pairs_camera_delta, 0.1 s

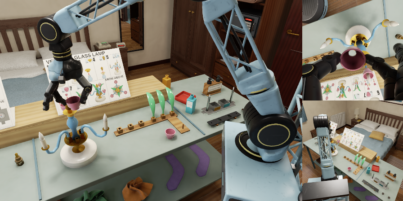R -304 -3 851, 0 83 56, -99 7 -11, 47, tips 0 -36 175, 30 96 176, 0 34 178, -30 95 177. Base. Camera 1651, 1 -84 -54

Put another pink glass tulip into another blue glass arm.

position x=-51 y=+24 z=-35 rotation rx=+0.1 ry=-0.3 rz=+0.4 grip=-15 thumb thumb_x=+0 thumb_y=+13 thumb_z=-3 index index_x=+0 index_y=+0 index_z=+0 middle middle_x=+0 middle_y=-21 middle_z=-5 ring ring_x=+0 ring_y=+0 ring_z=-1 | base forward=+0 left=+0 turn_left=+0.0
